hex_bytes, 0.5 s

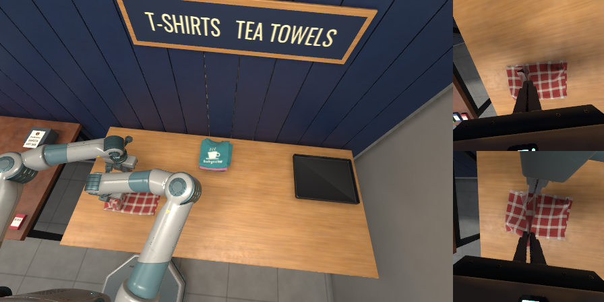R -484 1000 274, -15 98 9, 97 16 -17, 8. L -466 999 395, -17 98 -5, 97 16 -16, 2. Base. Camera 1970, 3 88 47, 100 -4 0

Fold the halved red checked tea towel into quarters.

7DBB34A4A89C80B7F8F3982AB2DA558C580B7D5FFF800800800
